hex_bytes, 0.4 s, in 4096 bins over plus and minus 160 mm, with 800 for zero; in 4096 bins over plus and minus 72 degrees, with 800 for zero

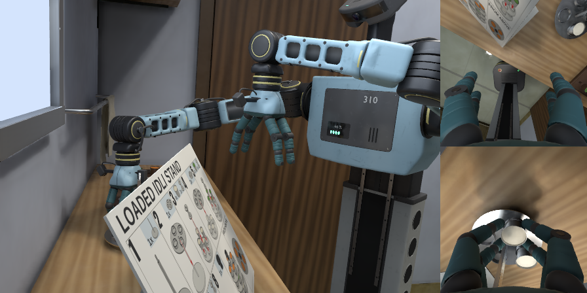R -209 344 875, 4 100 -8, 37 6 93, 26, tips 19 -21 130, 19 21 130, -19 21 130, -19 -22 130. L 98 140 779, 0 100 0, -67 0 74, 112, tips 19 66 131, 19 -66 131, -19 -66 131, -19 66 131. Base. Camera 386, 1 17 99, 100 -7 0

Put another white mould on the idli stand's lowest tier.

7F780179B800800800B2E7FD7C981980082880980083180C8007E780E800800800800800800000800800800800800800800800800800800800800800800
